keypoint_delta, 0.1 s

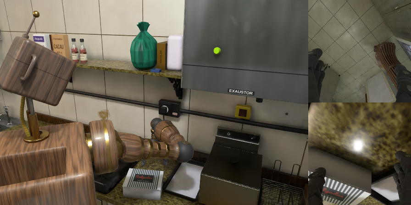R 4 809 1172, -6 95 -30, 93 16 34, 126, tips 0 -73 146, 23 72 147, 0 72 147, -23 72 147. L -1086 349 845, 0 100 0, 95 0 33, 126, tips 0 76 145, 23 -74 147, 0 -74 147, -23 -74 147. Camera 888, 0 34 94, 100 0 0

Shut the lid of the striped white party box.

R503467513485488500481508500t500497499i500502500m500502500r500502499 L500500500
